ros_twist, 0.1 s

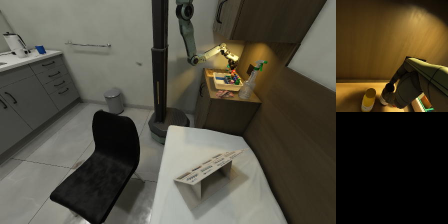R 670 250 933, 30 20 -93, 87 -47 18, 14, tips 19 31 149, 21 75 151, 9 53 79, -13 49 71. Base. Camera 164 -1278 1375, -11 78 -62, 99 17 3

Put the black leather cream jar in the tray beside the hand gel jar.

twist: {linear: {x: -0.074, y: -0.043, z: 0.076}, angular: {x: 0.09, y: 0.03, z: -0.05}}
gripper: {position: 0.000}
thumb: {thumb_x: 0.000, thumb_y: 0.000, thumb_z: 0.000}
index: {index_x: 0.000, index_y: 0.000, index_z: 0.000}
middle: {middle_x: 0.000, middle_y: 0.000, middle_z: 0.000}
ring: {ring_x: 0.000, ring_y: 0.000, ring_z: 0.000}
cmd_vel: {linear: {x: 0.000, y: 0.000}, angular: {z: 0.00}}
